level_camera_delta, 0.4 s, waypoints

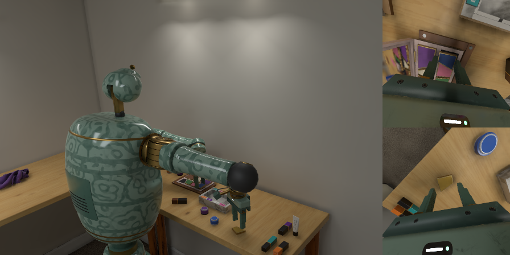R 139 793 1167, 0 100 0, -36 0 93, 52. L -10 811 1544, 0 100 7, -68 5 -73, 39. Base. Camera 837, -2 31 95, 100 7 0

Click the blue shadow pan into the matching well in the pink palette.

R500500499500501500500 L500502496499501500461 B500500500
